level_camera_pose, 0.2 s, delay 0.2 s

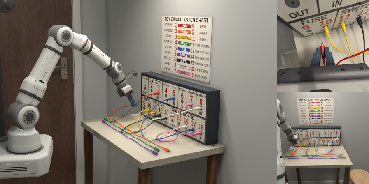R -21 502 2106, 47 87 14, 31 -1 -95, 12. Base. Camera 592, 0 20 98, 100 -1 0
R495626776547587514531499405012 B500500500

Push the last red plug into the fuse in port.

R500633787544587523547499412000
